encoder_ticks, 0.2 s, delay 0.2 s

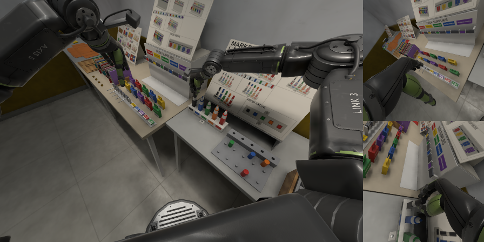R joints 113 38 -123 86 82 -44 45, 617 -206 137, 1 -2 -100, 99 17 1, 14, tips 14 30 124, 25 58 125, 5 60 125, -10 43 56, -22 42 51. L joints 100 28 -70 90 -114 96 -123, 555 99 300, 0 0 -100, -100 0 0, 96, tips 15 12 123, 21 -106 124, 4 -106 125, -13 -107 122, -28 -104 102. Torso joints 378. Base. Camera 100 -17 524, 64 -14 -75, -21 -98 0
3335,2483,650,3032,2985,1542,2556,14,14,30,124,25,58,125,5,60,125,-10,43,56,-22,42,51,3185,2362,1253,3077,752,3145,650,96,15,12,123,21,-106,124,4,-106,125,-13,-107,122,-28,-104,102,378,0,0,2048

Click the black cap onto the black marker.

3335,2483,650,3034,2984,1542,2559,32,14,23,124,24,70,125,5,70,125,-10,42,59,-22,41,54,3185,2363,1253,3078,752,3146,651,96,15,12,123,21,-106,124,4,-106,125,-13,-107,122,-28,-104,102,378,0,0,2048
